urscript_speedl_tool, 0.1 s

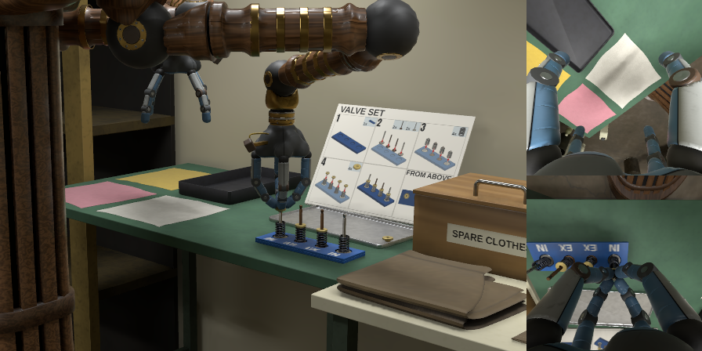R 42 443 1892, 0 100 0, -6 0 100, 8, tips 0 -14 176, 16 -1 176, 0 13 175, -14 -1 176. L -228 283 2237, 0 100 0, 75 0 -66, 195, tips 0 110 179, 110 0 179, 0 -110 179, -110 0 179. Base. Camera 1377, 0 20 98, 100 0 0

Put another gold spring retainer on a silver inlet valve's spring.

speedl(in_tool([0.001, 0.002, 0.043, 0.00, 0.00, 0.00]), a=5) # right
rq_move(247) # right
set_thumb([0.000, 0.000, 0.000]) # right
set_index([0.000, 0.000, 0.000]) # right
set_middle([0.000, 0.000, 0.000]) # right
set_ring([0.000, 0.000, 0.000]) # right
speedl(in_tool([0.000, 0.000, 0.000, 0.00, 0.00, 0.00]), a=5) # left
rq_move(0) # left
set_thumb([0.000, 0.000, 0.000]) # left
set_index([0.000, 0.000, 0.000]) # left
set_middle([0.000, 0.000, 0.000]) # left
set_ring([0.000, 0.000, 0.000]) # left
set_base([0.000, 0.000, 0.00])
